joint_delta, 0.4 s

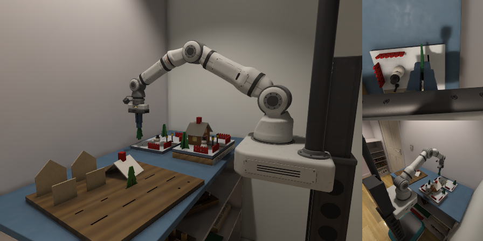R joints 3 55 64 0 61 -90, 749 -32 141, 0 0 -100, 100 -5 0, 4. Torso joints 601. Base. Camera -17 958 387, 45 -88 -17, -89 -45 0

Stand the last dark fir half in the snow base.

R526551453500496468496
